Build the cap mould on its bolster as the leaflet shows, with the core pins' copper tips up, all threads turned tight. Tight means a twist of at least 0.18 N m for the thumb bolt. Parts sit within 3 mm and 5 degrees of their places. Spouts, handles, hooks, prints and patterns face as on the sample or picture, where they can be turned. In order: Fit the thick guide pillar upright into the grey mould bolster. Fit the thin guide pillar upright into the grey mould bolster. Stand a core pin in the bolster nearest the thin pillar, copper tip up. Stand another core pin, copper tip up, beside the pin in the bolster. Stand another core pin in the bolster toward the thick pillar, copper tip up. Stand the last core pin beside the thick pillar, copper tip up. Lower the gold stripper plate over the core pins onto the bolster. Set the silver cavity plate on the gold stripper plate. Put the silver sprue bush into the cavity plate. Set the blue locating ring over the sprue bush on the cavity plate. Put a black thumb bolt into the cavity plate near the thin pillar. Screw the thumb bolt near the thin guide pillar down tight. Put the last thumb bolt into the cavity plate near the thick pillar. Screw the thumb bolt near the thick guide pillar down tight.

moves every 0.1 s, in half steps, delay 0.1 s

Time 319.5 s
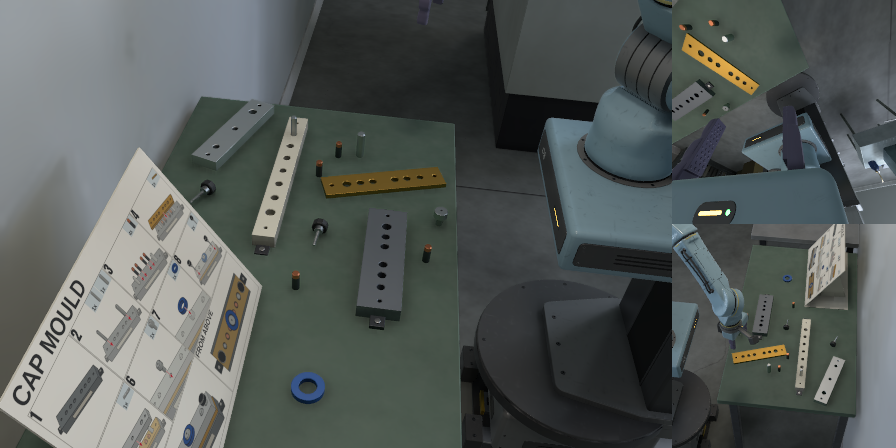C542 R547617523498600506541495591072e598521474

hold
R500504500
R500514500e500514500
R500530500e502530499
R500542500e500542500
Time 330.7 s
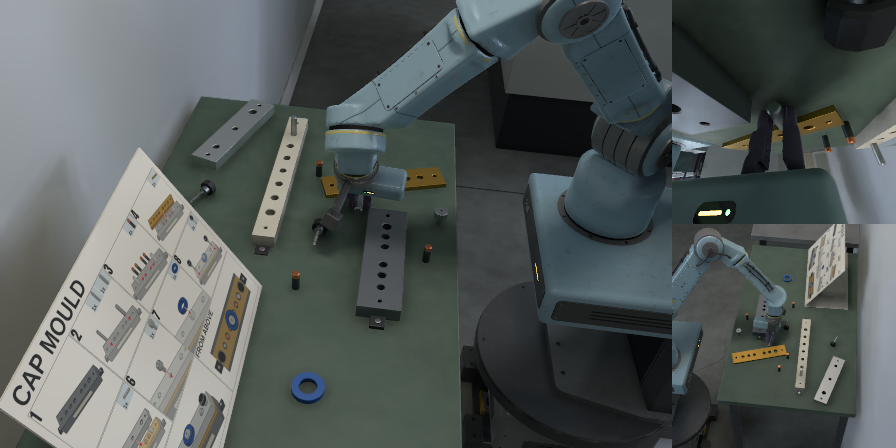C542 R516682468507594534402500520013e570577442

R499484498498500501500
R501470496492498502500
R502458493485496504500
R507452486467494507500
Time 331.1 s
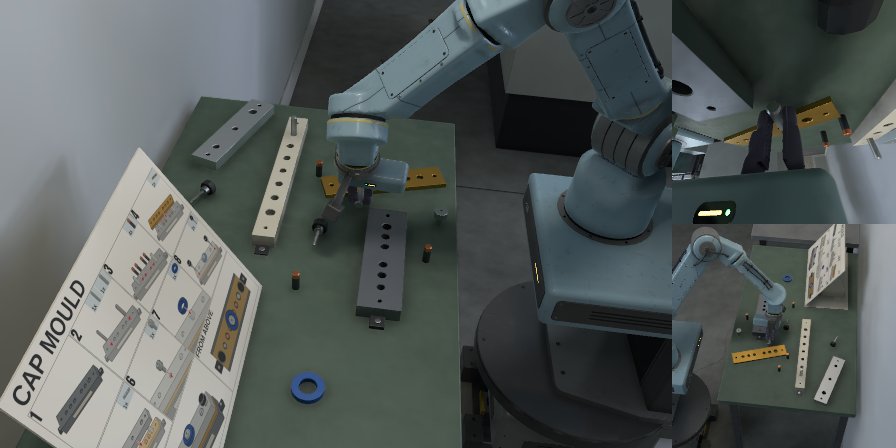C542 R516677467506595530402500519013e572574444

R511456479450492507500
R512466476442492507500
R513474472438490508500
R513476472436490508500
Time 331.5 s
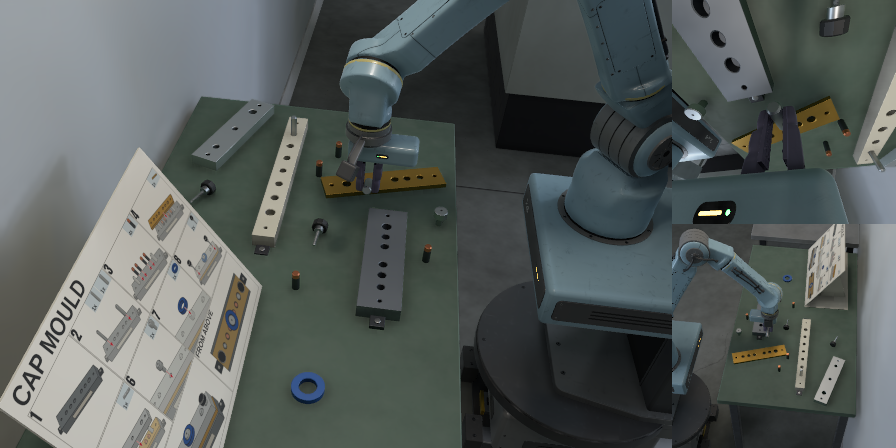C542 R518669463500600494401500514013e578564461

R514478474437490506500
R514482474435488505500
R515484471433488503500
R517486471428488502500
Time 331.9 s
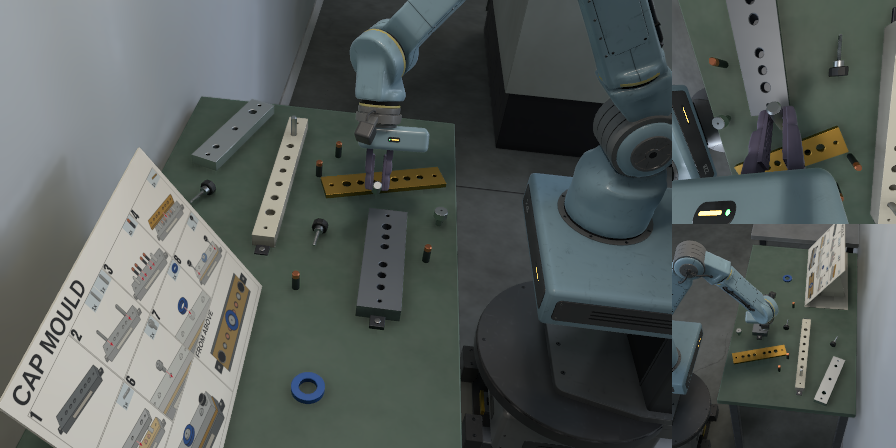C542 R521664457497586450400500505013e579561479

R517490471428488500500
R514498476432490499500
R513506480439490497500
R511510487454494498500
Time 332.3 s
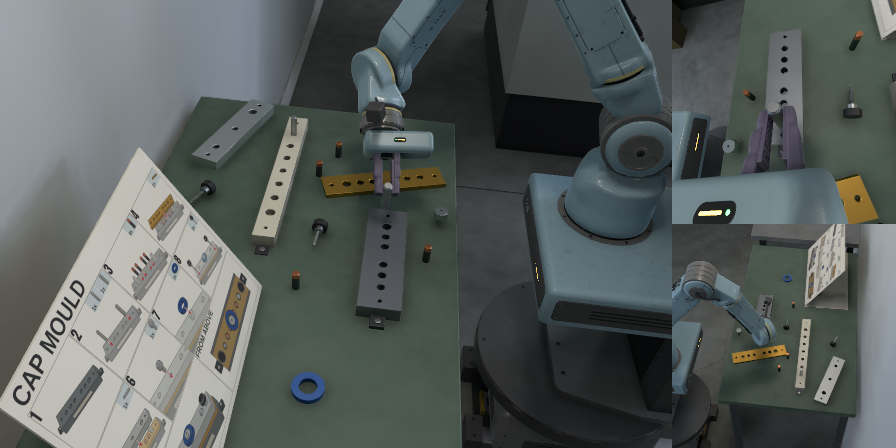C542 R524663451502551414400500497013e571567495

R506512492471496499500
R503508497487498499500
hold
hold
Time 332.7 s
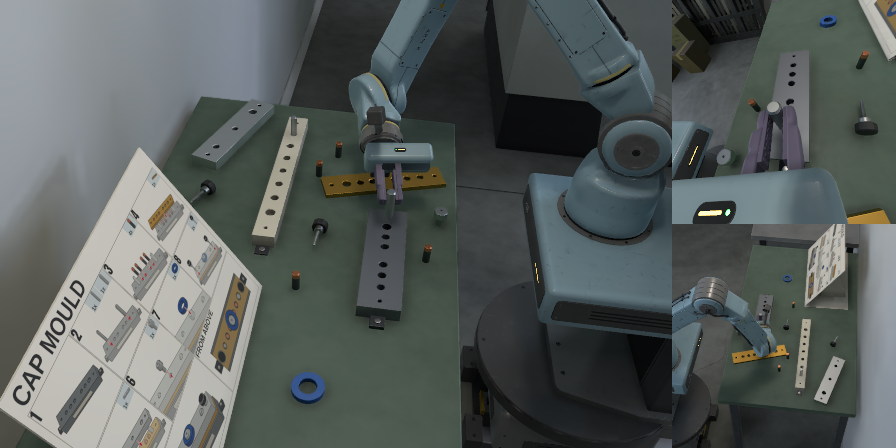C542 R526665449505535406400500494013e563576504

R500502500500500500500
hold
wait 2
R499502498
R499506498
